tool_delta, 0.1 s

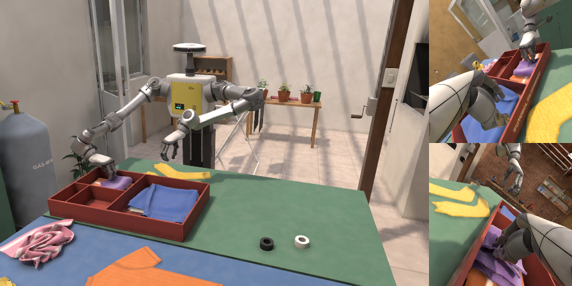R -531 729 1449, 29 95 -9, 91 -31 -28, 0, tips 17 41 135, 27 55 136, 8 55 137, -12 52 132. L -224 607 1445, -7 100 -7, 75 10 65, 34, tips 14 -26 134, 25 -76 135, 7 -76 135, -12 -77 132. Base. Camera 1595, 1 34 94, 100 -2 0

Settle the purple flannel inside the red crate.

R500494497496500501500t505537482i492478490m498487493r500500500 L500500500500500500501t500500500i500500500m500501500r500501500 B500500500
